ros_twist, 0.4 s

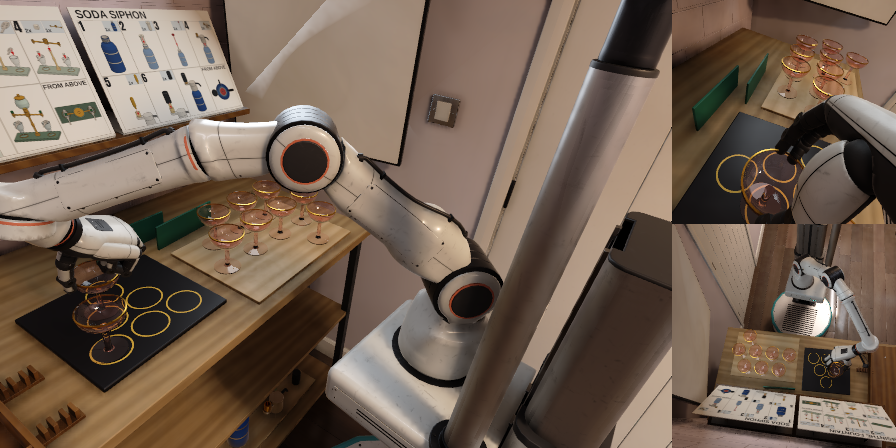R 661 356 137, 33 4 -94, 9 -100 -1, 79, tips 20 12 177, 34 114 178, 9 111 178, -15 61 79, -31 60 72. Base. Camera -103 612 699, 51 -70 -50, -77 -63 11

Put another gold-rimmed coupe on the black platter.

twist: {linear: {x: -0.017, y: 0.000, z: -0.022}, angular: {x: -0.01, y: 0.10, z: 0.01}}
gripper: {position: 0.065}
thumb: {thumb_x: 0.000, thumb_y: 0.000, thumb_z: 0.000}
index: {index_x: 0.000, index_y: 0.000, index_z: 0.000}
middle: {middle_x: 0.000, middle_y: 0.000, middle_z: 0.000}
ring: {ring_x: 0.000, ring_y: 0.000, ring_z: 0.000}
little: {little_x: 0.000, little_y: 0.000, little_z: 0.000}
cmd_vel: {linear: {x: 0.000, y: 0.000}, angular: {z: 0.000}}
